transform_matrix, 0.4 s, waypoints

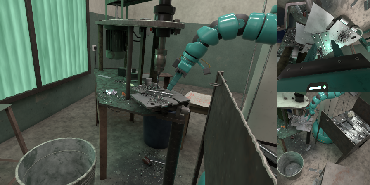R 30 -481 678, -2 -42 -91, 100 2 -3, 48. Camera 757 -403 898, -90 -28 -35, -32 95 7
matrix: -0.027 1.000 -0.015 0.030 0.905 0.018 -0.424 -0.481 -0.423 -0.025 -0.906 0.678; gripper: 0.048

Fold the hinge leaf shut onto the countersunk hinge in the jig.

matrix: -0.016 0.999 -0.047 0.035 0.906 -0.006 -0.424 -0.492 -0.424 -0.050 -0.904 0.643
